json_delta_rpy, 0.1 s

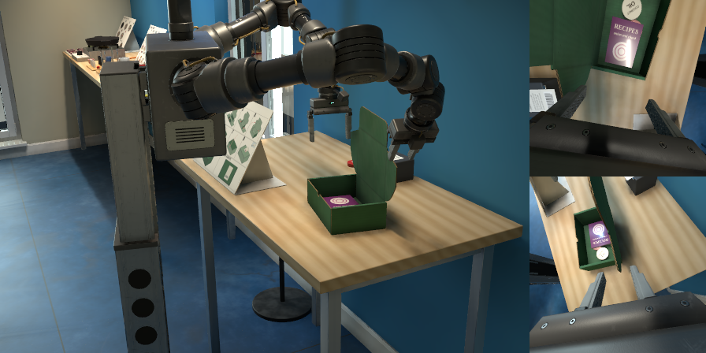R 580 -205 243, -3 57 -82, 100 1 -3, 44. L 489 141 203, 0 -10 -99, -100 -2 0, 105. Base. Camera -19 -1619 739, 16 93 -34, 98 -18 -3

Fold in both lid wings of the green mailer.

{"left": {"position": {"x": 17.6, "y": 9.6, "z": 8.2}, "rotation": {"roll": -6.3, "pitch": 0.2, "yaw": 0.2}}}
